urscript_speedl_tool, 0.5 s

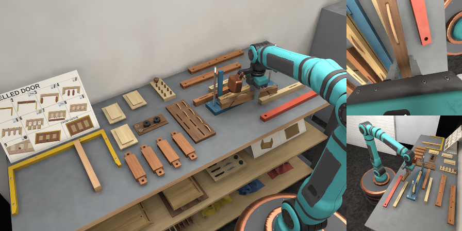R 321 816 1042, -1 100 0, 34 0 -94, 26. Base. Camera 915, -5 66 75, 100 8 0

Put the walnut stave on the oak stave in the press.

speedl(in_tool([0.053, -0.152, 0.009, 0.00, 0.00, -0.20]), a=5)
rq_move(255)
set_base([0.000, 0.000, 0.000])
